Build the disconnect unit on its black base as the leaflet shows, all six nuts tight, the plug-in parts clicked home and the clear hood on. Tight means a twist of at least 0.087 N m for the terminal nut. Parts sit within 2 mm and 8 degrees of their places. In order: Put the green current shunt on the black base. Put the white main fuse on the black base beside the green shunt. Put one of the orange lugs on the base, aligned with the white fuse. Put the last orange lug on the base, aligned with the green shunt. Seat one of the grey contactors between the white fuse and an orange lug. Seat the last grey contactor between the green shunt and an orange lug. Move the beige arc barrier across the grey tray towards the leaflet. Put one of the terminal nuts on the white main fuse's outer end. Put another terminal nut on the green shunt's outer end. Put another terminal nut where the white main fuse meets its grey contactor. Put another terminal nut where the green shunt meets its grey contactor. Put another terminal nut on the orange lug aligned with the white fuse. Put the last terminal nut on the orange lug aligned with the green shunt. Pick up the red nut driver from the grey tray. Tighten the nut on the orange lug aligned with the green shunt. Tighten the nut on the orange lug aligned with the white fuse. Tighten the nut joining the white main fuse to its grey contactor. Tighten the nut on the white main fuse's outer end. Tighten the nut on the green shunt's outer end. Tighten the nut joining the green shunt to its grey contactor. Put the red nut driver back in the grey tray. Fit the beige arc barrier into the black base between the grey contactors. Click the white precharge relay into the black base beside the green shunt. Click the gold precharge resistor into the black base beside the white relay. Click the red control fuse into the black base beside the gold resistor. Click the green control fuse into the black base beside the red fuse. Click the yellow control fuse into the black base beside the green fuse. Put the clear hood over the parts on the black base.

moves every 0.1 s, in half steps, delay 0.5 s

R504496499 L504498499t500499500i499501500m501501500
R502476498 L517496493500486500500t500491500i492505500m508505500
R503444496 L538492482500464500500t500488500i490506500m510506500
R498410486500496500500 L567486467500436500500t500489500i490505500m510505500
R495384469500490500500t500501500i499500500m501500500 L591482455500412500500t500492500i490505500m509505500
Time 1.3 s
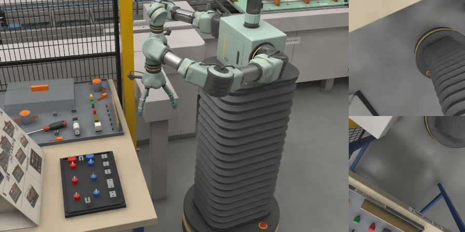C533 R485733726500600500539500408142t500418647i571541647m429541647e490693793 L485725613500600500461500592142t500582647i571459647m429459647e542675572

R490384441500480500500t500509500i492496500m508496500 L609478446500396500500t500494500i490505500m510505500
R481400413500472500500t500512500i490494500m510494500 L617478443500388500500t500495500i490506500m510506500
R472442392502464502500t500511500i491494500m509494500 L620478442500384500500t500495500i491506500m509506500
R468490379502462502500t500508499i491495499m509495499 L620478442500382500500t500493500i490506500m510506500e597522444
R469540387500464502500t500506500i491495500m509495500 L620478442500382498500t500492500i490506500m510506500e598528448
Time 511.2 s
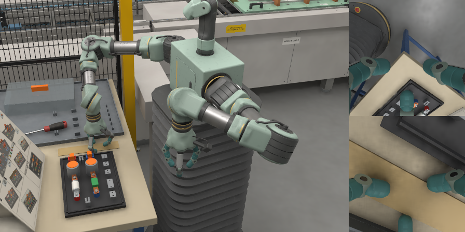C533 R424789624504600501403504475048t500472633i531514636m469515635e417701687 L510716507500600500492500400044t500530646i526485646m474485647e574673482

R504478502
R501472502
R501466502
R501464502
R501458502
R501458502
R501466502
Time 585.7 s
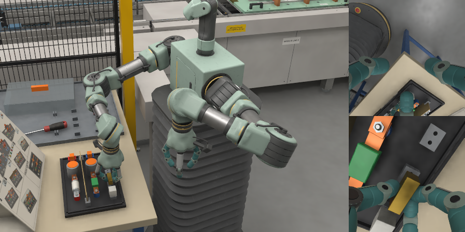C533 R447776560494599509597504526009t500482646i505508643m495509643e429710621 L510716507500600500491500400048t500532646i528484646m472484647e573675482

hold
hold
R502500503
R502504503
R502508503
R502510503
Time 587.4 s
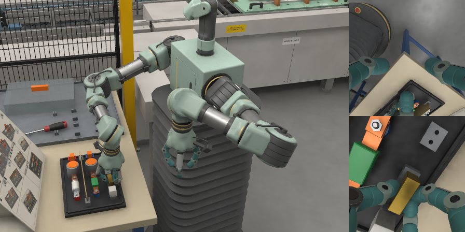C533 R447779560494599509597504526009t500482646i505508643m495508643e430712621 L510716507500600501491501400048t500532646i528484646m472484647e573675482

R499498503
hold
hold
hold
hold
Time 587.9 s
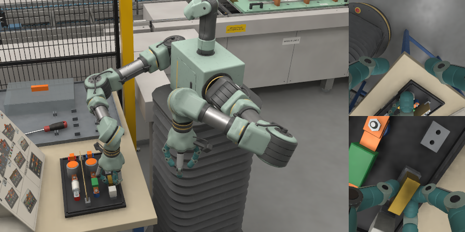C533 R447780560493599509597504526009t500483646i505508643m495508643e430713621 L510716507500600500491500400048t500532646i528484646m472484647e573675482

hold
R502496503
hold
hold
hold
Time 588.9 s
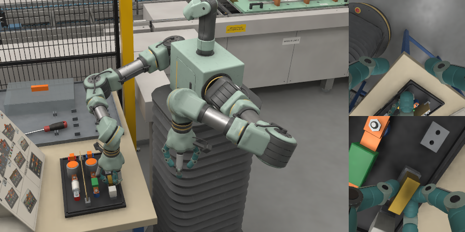C533 R447779560494599509597504526009t500483646i505508643m495509643e430712621 L510716506500600501491501400048t500532646i528484646m472484647e573675482

Rt500496499i506503500m494503500
Rt500494500i511503502m489503502
Rt500497500i511502502m489502502
Ri508501502m491501502
Ri505500501
R501490504i503500501m497500501
R501468509500502500500
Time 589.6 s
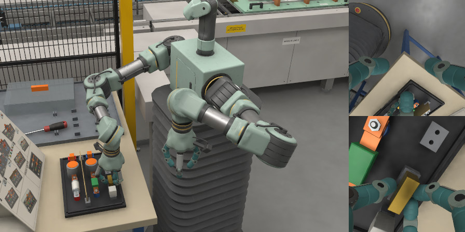C533 R447779560494599509597504526022t500476646i512512644m488512644e430712621 L510716507500600501491501400048t500532646i528484646m472484647e573675482

R500446524500506500500
R500438560498518501500
R500446601497532502500i499500500m500499500
R502464631496542501500t500504499i495497498m505497498
R502480646494546502500t500500501i499500500m501500500
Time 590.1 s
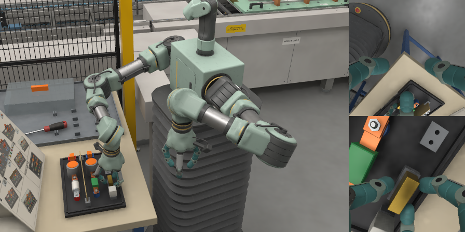C533 R447778560494599509597504526033t500475646i521512646m479512646e430712621 L510716507500600501491501400048t500532646i528484646m472484647e573675482

R501492651496548501500t500504499i495497498m505497498
R502498653496550501500t500499500i502501501m498501501
R502500653496550501500
R501500651496550501500t500498501
R496500652496550501500
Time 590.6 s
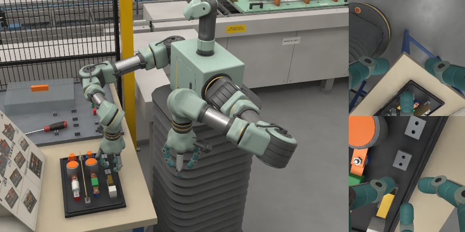C533 R447769577494600508600505506028t500477646i519511645m481511645e422708637 L510716507500600501491501400048t500532646i528484646m472484647e573675482

R489498652496550501500
R481498650497550499500
R472498649497550499500
R463500645497550499500
R454500644497550499500
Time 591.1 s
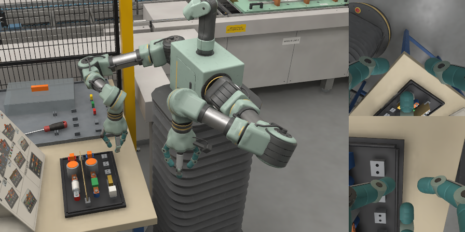C533 R447769607496600505596505473031t500476647i520512646m480512646e417713666 L510716507500600501491501400048t500532646i528484646m472484647e573675482

R446500642496550501500
R438500638496550501500
R432500635497550499500
R424500631497550499500
R420500628497550499500
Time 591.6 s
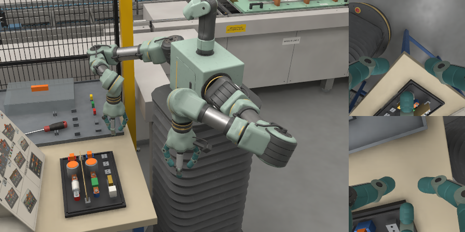C533 R441770635498600504581504442031t500475647i520512646m480512646e424713701 L510716507500600501491501400048t500532646i528484646m472484647e573675482

R419500627497550499500
R421502626497548499500
R426506620497546499500
R437516603498540501500
R451522578498530501500
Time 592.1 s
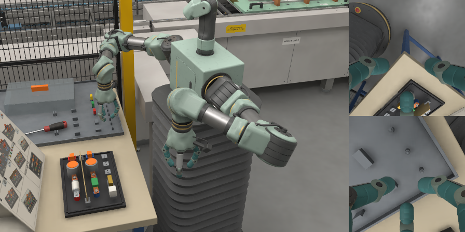C533 R427770661500600501557501418031t500476647i520512646m480512646e441707729 L510716507500600501491501400048t500532646i528484646m472484647e573675482

R472520548500518500500
hold
hold
hold
hold
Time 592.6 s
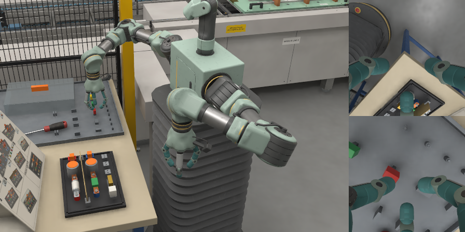C533 R413773683500600500530499405031t500475647i520512646m480512646e452701741 L510716507500600500491500400048t500532646i528484646m472484647e573675482

R503512498501500502500
R504528495
R504540495501500502500
R503540498
R503528501
hold
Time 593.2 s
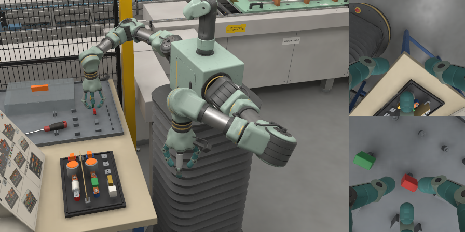C533 R411774686500600500527500404031t500476647i520512646m480512646e453700741 L510716507500600500491500400048t500532646i528484646m472484647e573675482

hold
hold
hold
Rt500505500i496498500m504498500
hold
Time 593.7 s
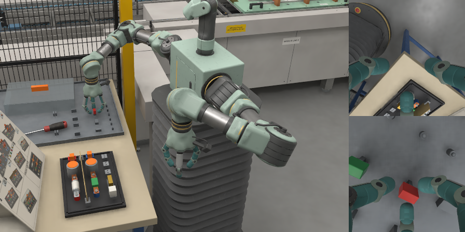C533 R412781686500600500527500404031t500476647i520512646m480512646e452703740 L510716507500600500491500400048t500532646i528484646m472484647e573675482

Rt500505500i496498500
Rt500505500i496498500m504498500
Rt500505500i496498500m504498500
Rt500505500i496497500m504498500
Rt500505500i496497500m504498500
Rt500505500i496497500m504498500
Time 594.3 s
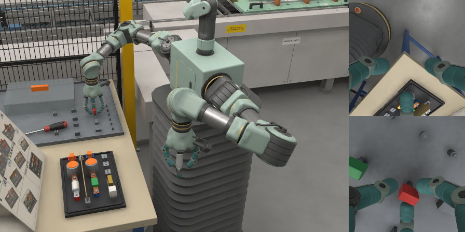C533 R412781686500600500527500404023t500480647i517510646m483510646e452703740 L510716507500600500491500400048t500532646i528484646m472484647e573675482

Rt500501499i499499499m501499499
Rt500507496i491495495m508495495
R502498499t500513493i484491490m516491490
Rt500516491i480489487m520489487
Rm519489488
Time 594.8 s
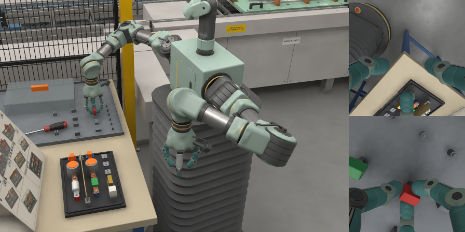C533 R412781686500600500527500404012t500487648i513507647m487508647e452703740 L510716507500600500491500400048t500532646i528484646m472484647e573675482

hold
hold
R504470492
R507444478
R519430442
R529438403500502500500
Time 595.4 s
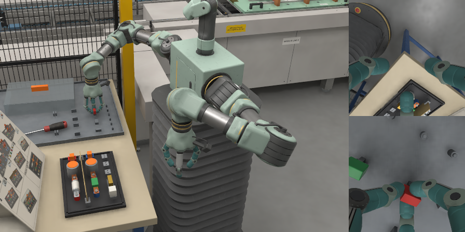C533 R411781686500600500527500404009t500489646i511506646m489506646e452703740 L510716507500600500491500400048t500532646i528484646m472484647e573675482

R538458373
R541472360
R542482354497502499500e417542402
R542486351
R543488353
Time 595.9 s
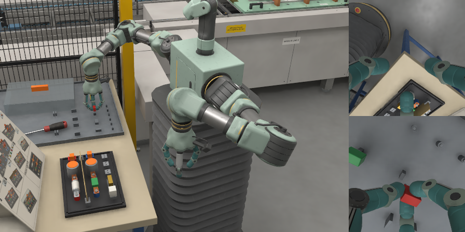C533 R413774681500600500527500404008t500489646i511506646m489506646e451702740 L510716507500600500491500400048t500532646i528484646m472484647e573675482

R545490352499502498500
R545490352
R544490350497502499500
R543490353t500513493i481491488m519490488
R543488353497502499500
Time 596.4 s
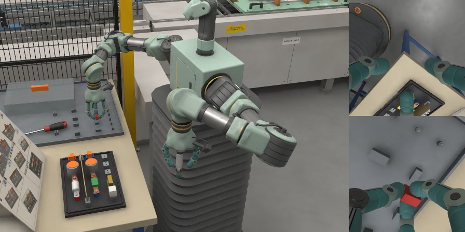C533 R420770653500600499525500403008t500489645i511506646m489506646e437710725 L509716507500600500491500400048t500532646i528484646m472484647e573675482

R543488353497502499500
R543488353
R543490353497502499500
R542494354
R541502357
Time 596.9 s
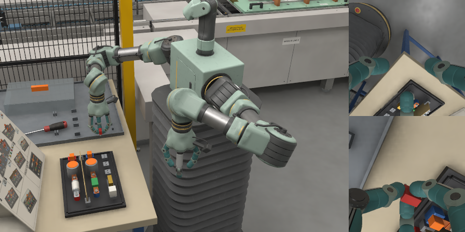C533 R429768621500600499524499403008t500489645i511506646m489506646e422717691 L510716507500600500491500400048t500532646i528484646m472484647e573675482

R539516365497500499500
R531536399
R521550438
R511544473
hold
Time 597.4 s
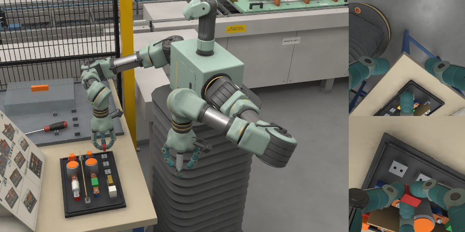C533 R437767591501600498523498403008t500489645i511506646m489506646e419719660 L510716507500600501491501400048t500532646i528484646m472484647e573675482

hold
hold
Ri480492487m519491488
hold
hold
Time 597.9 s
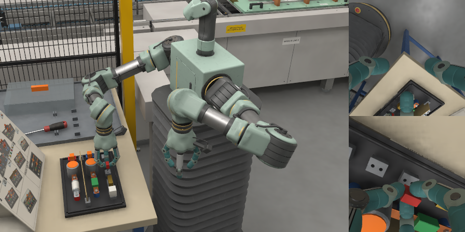C533 R441774577501600497523497403008t500489645i511506646m489506646e423725647 L510716507500600501491501400048t500532646i528484646m472484647e573675482

hold
R498498504
hold
R498498504
hold
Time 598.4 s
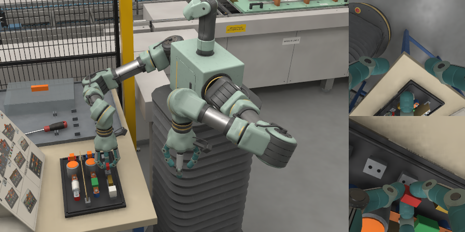C533 R441775577501600497523497403008t500489645i511506646m489506646e424725647 L510716506500600501491501400048t500532646i528484646m472484647e573675482

hold
R501496504
R502496506498498501500
R500500507496496501500
R501504504
R501510504
R502512503m520492488
R502512503
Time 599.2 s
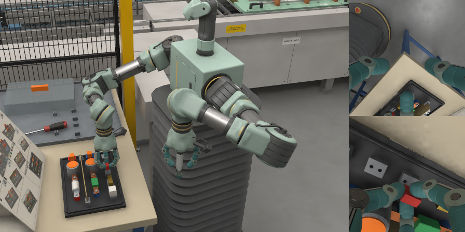C533 R441775578501600497523497403008t500489645i511506646m489506646e423725647 L510716507500600501491501400048t500532646i528484646m472484647e573675482

R501512502
R501512502
R501512502
R502514503
R502516503
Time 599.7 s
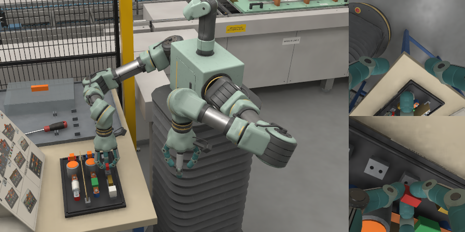C533 R441776578501600495525495403008t500489645i511506646m489507646e424727649 L510716507500600501491501400048t500532646i528484646m472484647e573675482

R502518503
R502520503
R502522503t500511494
R502520503
hold
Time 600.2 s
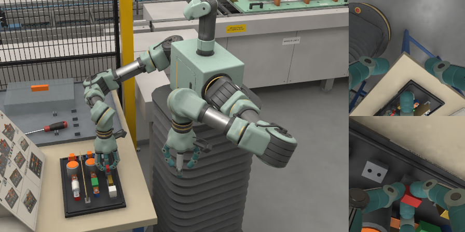C533 R441778578501600495525495403008t500489645i511506645m489507645e424728649 L510716507500600501491501400048t500532646i528484646m472484647e573675482

R499498503500500500500t500513493i482490489m518489489
hold
hold
hold
R502500503
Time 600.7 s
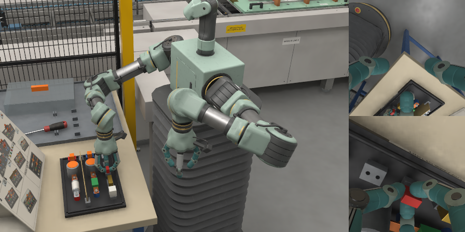C533 R441780578501600494525494403008t500490645i511506645m489507645e425729649 L510716507500600501491501400048t500532646i528484646m472484647e573675482

hold
R502498503
hold
hold
hold
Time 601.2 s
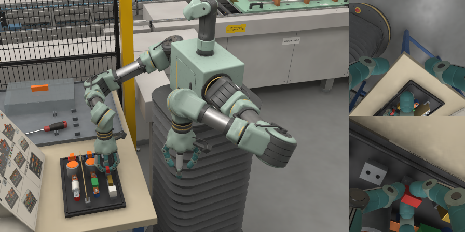C533 R441779578501600495525494403008t500489645i511506645m489506645e424729649 L510716506500600501491501400048t500532646i528484646m472484647e573675482

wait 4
Rt500512494i483491490m517491490
Rt500505497i492496496m508496496
Rt500499500i501500500m499500500
Rt500498500i501501500m499501500
Rt500497500i502501500m498501500
Rt500496500i503502500m497502500
Rt500494500i505503500m496503500
Rt500494501i504503501m496503501
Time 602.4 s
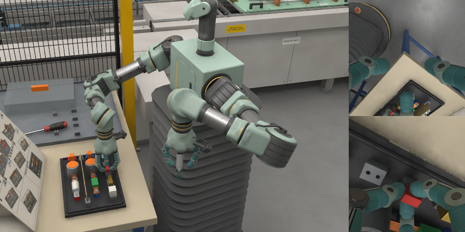C533 R441779578501600494525494403010t500489645i512506646m488507646e424728649 L510716507500600501491501400048t500532646i528484646m472484647e573675482

R501496502
hold
hold
R500478507500498500500t500499500
R499452513502494499500
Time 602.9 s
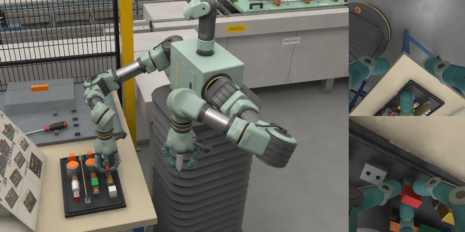C533 R441780578501600495525495403022t500482646i517509646m483510646e424729649 L510716507500600501491501400048t500532646i528484646m472484647e573675482

R490438543501472502500
R478440582502442503500t500498500i502501500m498501500
R468458620502414506500t500497500i503502500m497501500
R463474643502398506500
R462488648501392504500
R462494651501392504500
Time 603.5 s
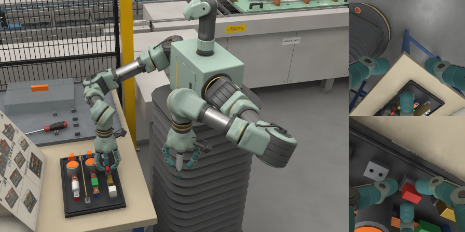C533 R440774579501600495528495404025t500479646i518510646m482511647e423725650 L510716507500600501491501400048t500532646i528484646m472484647e573675482

R463498650502390503500
R462498651503390505500
R463500650503390505500
R462500651502390503500
R462500651502390503500
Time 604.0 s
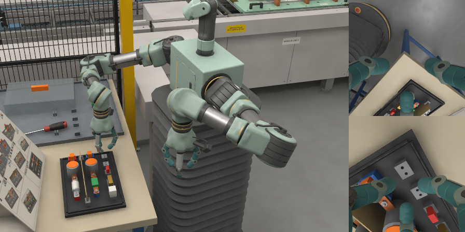C533 R433769605500600496580498440031t500476646i520512646m479512647e418714676 L510716507500600501491501400048t500532646i528484646m472484647e573675482

R462500651502390503500
R461498649502390503500
R461498649502388503500
R461498649501388502500
R462500648501388502500
